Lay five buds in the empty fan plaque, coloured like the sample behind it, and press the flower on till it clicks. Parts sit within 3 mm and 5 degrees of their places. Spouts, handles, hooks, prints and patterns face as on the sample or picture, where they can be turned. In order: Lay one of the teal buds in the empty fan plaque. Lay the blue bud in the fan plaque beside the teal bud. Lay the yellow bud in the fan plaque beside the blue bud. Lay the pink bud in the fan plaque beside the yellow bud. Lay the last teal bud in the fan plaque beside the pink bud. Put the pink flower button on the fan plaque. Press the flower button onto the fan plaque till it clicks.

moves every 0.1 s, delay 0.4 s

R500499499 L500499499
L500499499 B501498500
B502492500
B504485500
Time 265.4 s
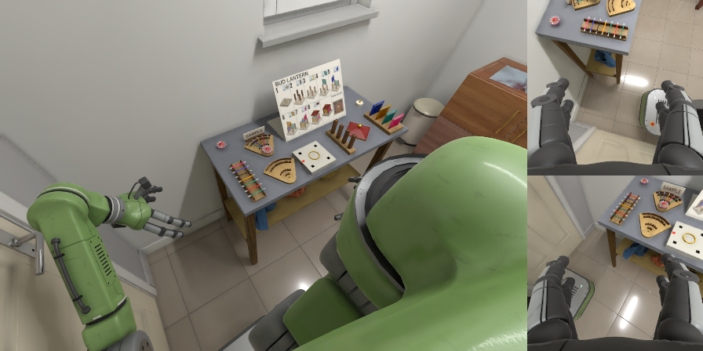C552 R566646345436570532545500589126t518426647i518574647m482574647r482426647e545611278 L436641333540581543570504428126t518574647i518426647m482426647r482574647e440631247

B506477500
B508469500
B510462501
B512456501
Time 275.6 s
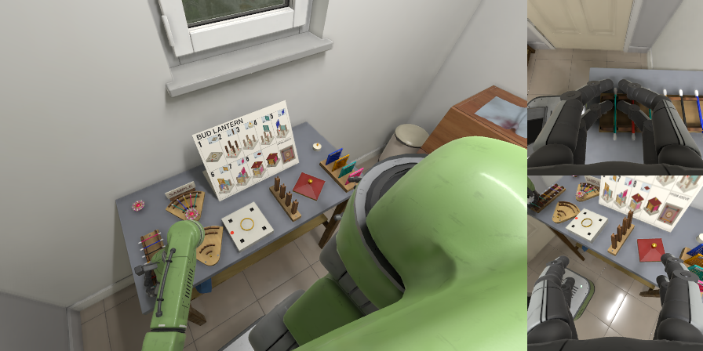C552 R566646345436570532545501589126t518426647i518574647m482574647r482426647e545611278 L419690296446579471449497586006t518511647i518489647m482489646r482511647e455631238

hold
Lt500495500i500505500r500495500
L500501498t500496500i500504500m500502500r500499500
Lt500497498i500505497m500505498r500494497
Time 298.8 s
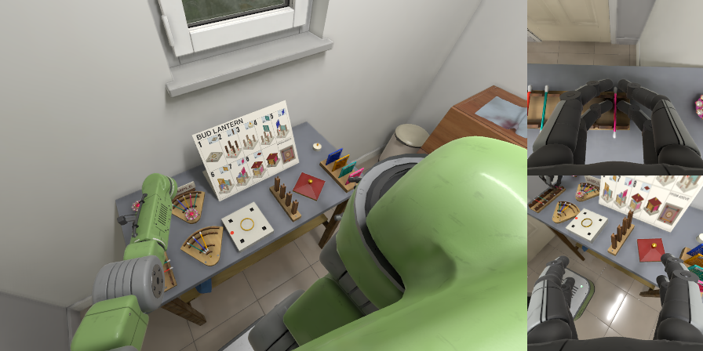C552 R566646344436570532545501589126t518426647i518574647m482574647r482426647e545611278 L398690332453584472449500586006t518511647i518489647m482489647r482511647e443613278

Lt500496497i500506496m500508496r500493496
L500498498t500497498i500504498m500506497r500495497
L500495499500502500500
L500492499499505500500i500504499
L502490499499509501500
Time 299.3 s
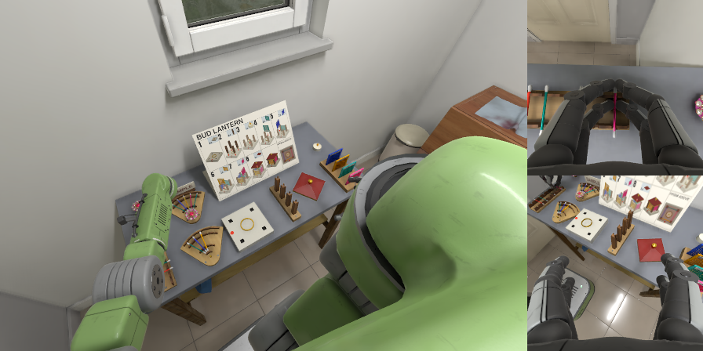C552 R566646344436570532545501589126t518426647i518574647m482574647r482426647e545611278 L398690332453584472449500586000t518506647i518493647m482492647r482508647e443613277

L504488499499513501500i500504498
L506491499498516501500
L508495500497518501500
L511497501497519501500
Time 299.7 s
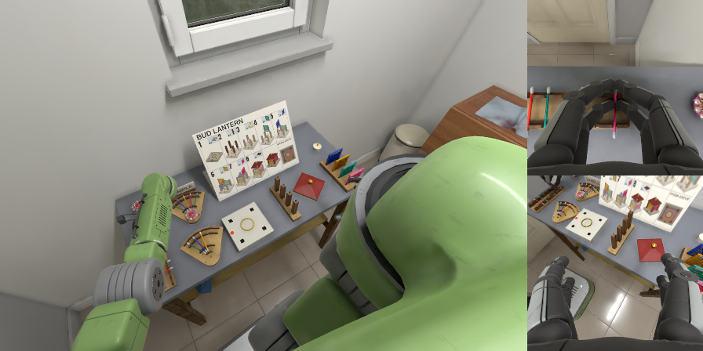C552 R566646344436570532545501589126t518426647i518574647m482574647r482426647e545611278 L398689332452584473452501588000t518506646i518493646m482492647r482508647e443614276

L514498502498519501500
L518498501498519501500
L521498501498518501500
L523497501498518502500
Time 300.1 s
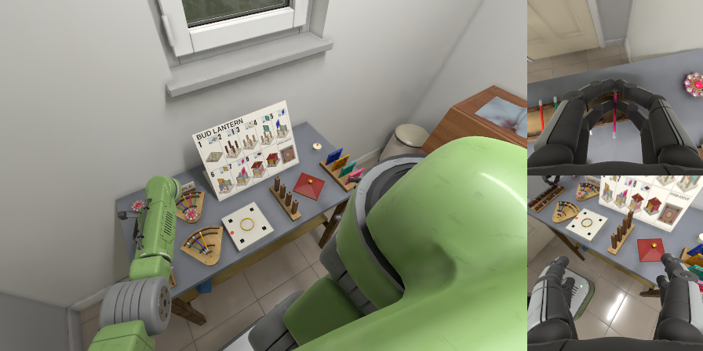C552 R566646344436570532545501589126t518426647i518574647m482574647r482426647e545611278 L401685333446582484476503597000t518506646i518493646m482492647r482508647e448620267

L526498501498519501500
L528499501497519501500
L529499501497518501500
L530499502498518501500t500498499i500503499
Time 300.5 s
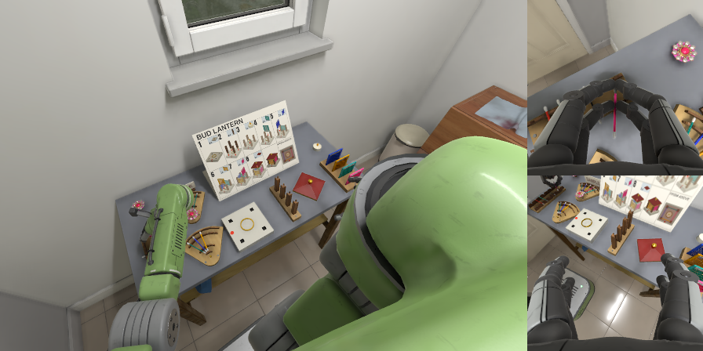C552 R566646344436570532545501589126t518426647i518574647m482574647r482426647e545611278 L409684334442581497504506600000t518506646i518493646m482492647r482508647e453624259

L531500502498519501500
L531500501498519501500
L530501501498519501500
L529501501498518501500
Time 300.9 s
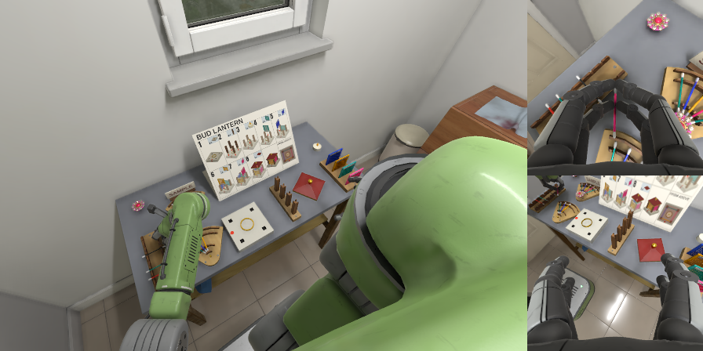C552 R566646344436570532545501589126t518426647i518574647m482574647r482426647e545611278 L420684336441580509528510596000t518506646i518493646m482492647r482508647e456627253

L528501501497518500500
L525502501497519500500
L523501501498519501500
L521502500498519501500
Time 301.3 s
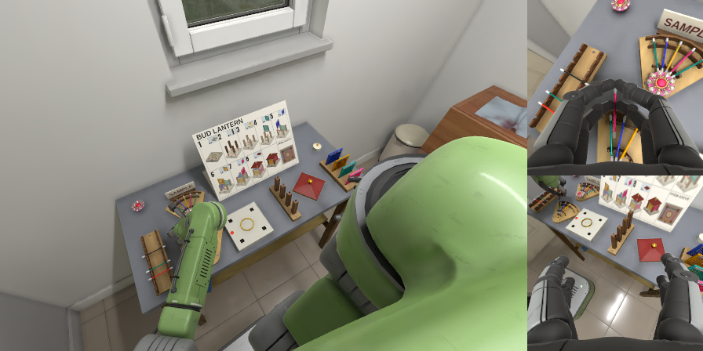C552 R566646345436570532545501589126t518426647i518574647m482574647r482426647e545611278 L435684338444580524556514582000t518506646i518493646m482492647r482508647e460629246

L518501499498518501500
L514501499498518501500t500497499i500504499
L511501500498519500500
L508501500498517500500i500504498
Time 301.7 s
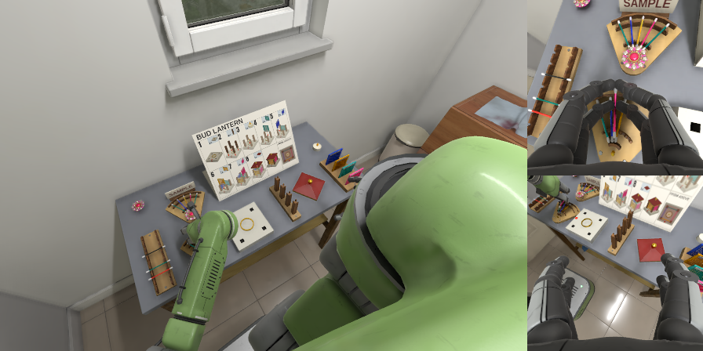C552 R566646345436570532545501589126t518426647i518574647m482574647r482426647e545611278 L446685339452580535576518562000t518506646i518493646m482493647r482508647e461630240

L505501499498515501500
L503505498499511500500t500498499i500503498
L502508499500506500500
L500508499500503500500
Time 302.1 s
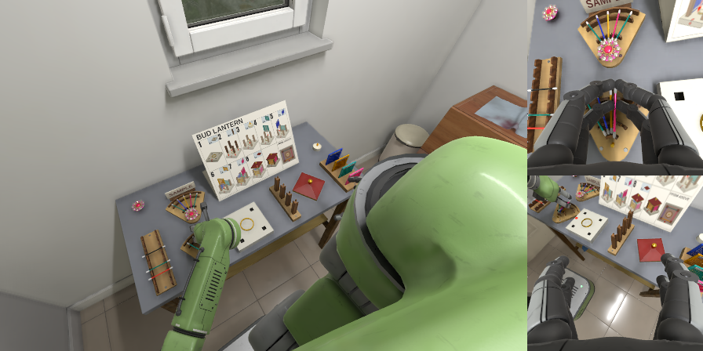C552 R566646345436570532545501589126t518426647i518574647m482574647r482426647e545611278 L452685340462581544590521539000t518506646i518493647m482493647r482508647e460631236

L500505499
L499503499
hold
hold
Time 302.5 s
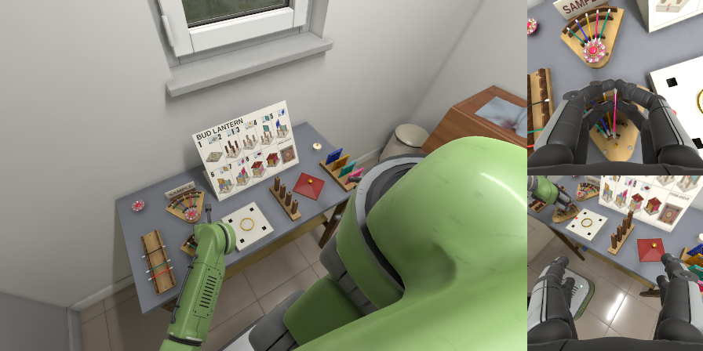C552 R566646345436570532545501589126t518426647i518574647m482574647r482426647e545611278 L454687340467581548594522526000t518506646i518493646m482492647r482508647e459632234

Lt500497499i500504499
hold
Lt500499499i500502499m500503498r500496498
L500499499t500503500i500499500m500500499r500500499
